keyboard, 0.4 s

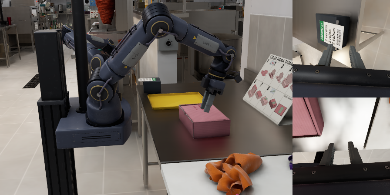R 224 405 1212, -30 95 -4, 15 1 -99, 30. L -106 432 2061, 65 76 2, -76 65 -3, 36. Base. Camera 1366, -1 28 96, 100 2 0

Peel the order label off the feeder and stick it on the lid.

L> d8 f29 s1 z10
